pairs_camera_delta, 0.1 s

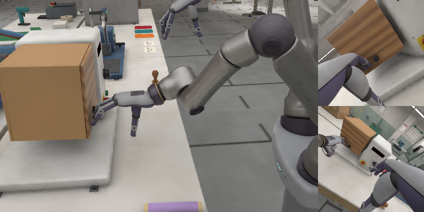R 83 -257 1212, 3 91 42, -100 5 -4, 106, tips 16 -12 136, 28 115 137, 6 116 138, -18 116 134. L -134 58 1025, -45 82 35, 89 38 25, 106, tips 17 12 136, 28 -113 138, 5 -113 139, -18 -116 134. Camera 1451, -3 -91 -42

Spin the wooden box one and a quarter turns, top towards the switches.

R: position x=+0 y=+0 z=+0 | L: position x=+27 y=-38 z=-16 rotation rx=-0.1 ry=-0.5 rz=+1.2 thumb thumb_x=+0 thumb_y=+0 thumb_z=+0 index index_x=+0 index_y=-1 index_z=+0 middle middle_x=+0 middle_y=-2 middle_z=-1 ring ring_x=+0 ring_y=+0 ring_z=+0
